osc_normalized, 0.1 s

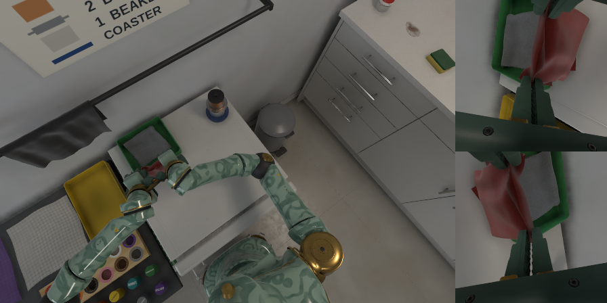R 618 -36 990, 66 6 -75, 75 -1 66, 5. L 615 56 990, 65 -18 -74, -75 1 -66, 3. Base. Camera 307 -72 1795, 25 -18 -95, -58 -82 0

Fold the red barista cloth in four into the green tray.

[0.074, 0.001, -0.026, 0.000, 0.000, 0.000, 0.88, 0.076, -0.001, -0.025, 0.000, 0.000, 0.000, 1.00, 0.000, 0.000, 0.000]
